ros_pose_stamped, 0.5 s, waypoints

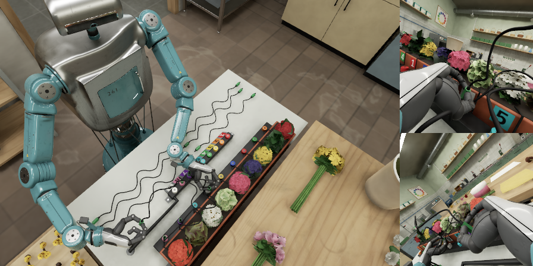R 588 -295 1027, 8 99 -12, 100 -8 0, 2, tips 18 34 106, 18 57 108, 7 45 63. L 674 -29 929, 79 -46 -41, -58 -78 -24, 1, tips 17 -36 106, 20 -58 109, 6 -46 62. Base. Camera 808 -325 1945, -30 40 -87, 74 67 5
right_pose: {position: {x: 0.5880, y: -0.2954, z: 1.0269}, orientation: {x: -0.550, y: -0.507, z: -0.489, w: 0.448}}
right_gripper: {position: 0.0016}
right_thumb: {thumb_x: 0.0182, thumb_y: 0.0341, thumb_z: 0.1064}
right_index: {index_x: 0.0185, index_y: 0.0566, index_z: 0.1077}
right_middle: {middle_x: 0.0065, middle_y: 0.0447, middle_z: 0.0627}
left_pose: {position: {x: 0.6736, y: -0.0292, z: 0.9288}, orientation: {x: 0.774, y: -0.326, z: 0.537, w: 0.072}}
left_gripper: {position: 0.0010}
left_thumb: {thumb_x: 0.0173, thumb_y: -0.0358, thumb_z: 0.1061}
left_index: {index_x: 0.0196, index_y: -0.0578, index_z: 0.1086}
left_middle: {middle_x: 0.0063, middle_y: -0.0457, middle_z: 0.0620}
base: {forward: 0.0000, left: 0.0000, turn_left: 0.000}

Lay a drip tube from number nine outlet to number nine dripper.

right_gripper: {position: 0.0000}
right_thumb: {thumb_x: 0.0181, thumb_y: 0.0491, thumb_z: 0.0983}
right_index: {index_x: 0.0225, index_y: 0.0409, index_z: 0.0969}
right_middle: {middle_x: 0.0065, middle_y: 0.0443, middle_z: 0.0630}
left_pose: {position: {x: 0.6720, y: -0.0293, z: 0.9269}, orientation: {x: 0.794, y: -0.280, z: 0.524, w: 0.125}}
left_gripper: {position: 0.0000}
left_thumb: {thumb_x: 0.0193, thumb_y: -0.0458, thumb_z: 0.1011}
left_index: {index_x: 0.0206, index_y: -0.0473, index_z: 0.1026}
left_middle: {middle_x: 0.0063, middle_y: -0.0447, middle_z: 0.0630}
